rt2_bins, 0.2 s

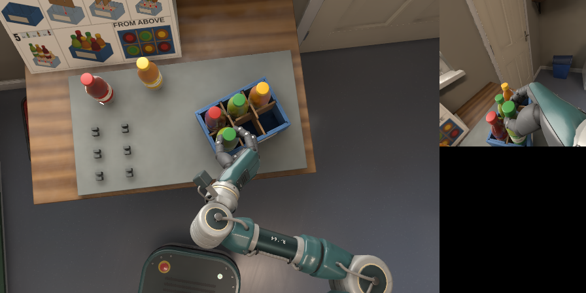R 574 -61 221, 65 40 -65, 53 -85 0, 20, tips 16 29 124, 23 65 125, 6 65 125, -10 43 56, -22 41 51. Base. Camera 451 -65 1155, 10 2 -99, 16 -99 0

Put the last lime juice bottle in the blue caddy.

0 128 128 108 128 128 128 240 128 128 128 128 128 128 128 128 128 128 128 128 128 128 128 128 128 128
